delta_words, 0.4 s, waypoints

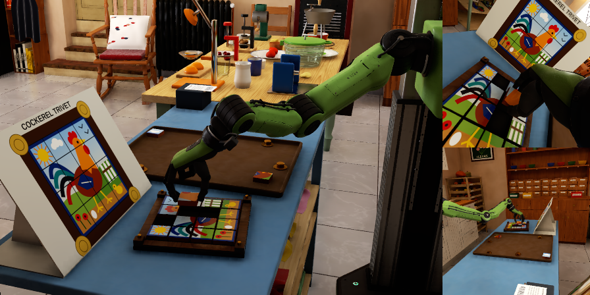R -72 537 1051, 0 100 0, -100 0 10, 40, tips 15 19 124, 24 73 125, 6 73 125, -10 43 56. Base. Camera 605, 0 37 93, 100 -1 0

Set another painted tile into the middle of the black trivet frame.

R left 1 away 1 tipaway 0 close 14t501512498i499494499m500495499r500500500 B500500499
